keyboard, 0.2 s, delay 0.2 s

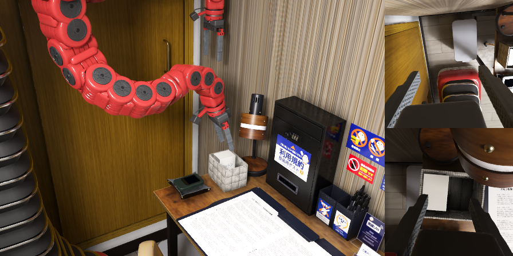R 123 653 1148, 29 95 14, 44 0 -90, 56. L 81 425 1429, 0 100 0, 50 0 -87, 80. Camera 810, 0 46 89, 100 -1 0

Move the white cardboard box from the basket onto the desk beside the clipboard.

R> a1
